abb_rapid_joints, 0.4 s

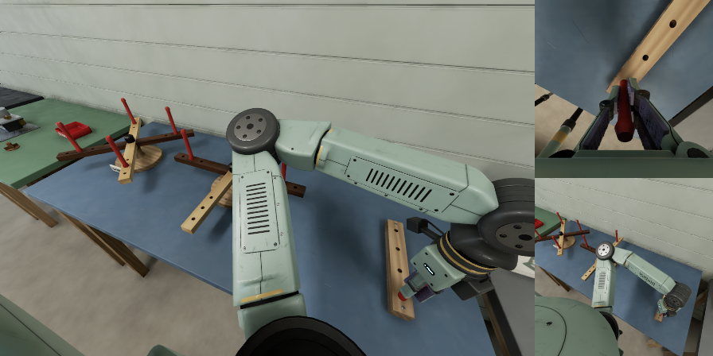R joints -36 108 72 135 65 89 -139, 477 -185 72, 0 0 -100, 60 -80 0, 11. Torso joints 587. Base. Head 23 42. Camera 233 33 504, 68 29 -67, 39 -92 0
MoveAbsJ [-36.4,108.2,72.0,135.3,64.7,89.3,-138.8], vmax, fine, tool0;
g_MoveTo 11.1;
Set_torso [587.3];
Set_base [0.0,0.0,0.0];
Set_head [22.9,42.1];

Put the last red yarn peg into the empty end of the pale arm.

MoveAbsJ [-40.2,109.6,64.8,133.6,58.7,93.5,-138.8], vmax, fine, tool0;
g_MoveTo 7.3;
Set_torso [586.3];
